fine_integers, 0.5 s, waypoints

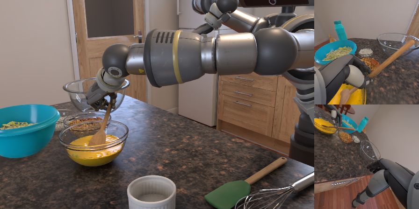R 478 51 204, 0 0 -100, 100 0 0, 81, tips 13 -10 103, 18 89 104, 3 90 105, -11 90 102, -24 88 86. L 711 333 113, -15 -56 -81, -99 15 7, 5, tips 12 -29 104, 20 -46 105, 5 -46 105, -8 -33 50, -17 -32 46. Camera 479 1073 355, 13 -94 -30, -99 -13 -2
47766,5143,20433,22205,22221,-1,8060,1252,-1035,10329,1776,8898,10428,330,8962,10528,-1056,8989,10218,-2367,8784,8577,71136,33296,11253,17094,-19451,4661,472,1238,-2878,10384,1986,-4593,10545,526,-4627,10522,-792,-3332,5008,-1686,-3193,4588

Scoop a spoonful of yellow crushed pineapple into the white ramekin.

47770,5153,20411,22208,22220,-8,8060,1252,-1034,10329,1776,8898,10428,330,8961,10529,-1056,8989,10218,-2367,8783,8577,71225,33941,9789,19085,-21520,1899,0,1928,-6968,7699,1517,-2429,9390,326,-2495,9164,-807,-3355,4970,-1632,-3181,4598
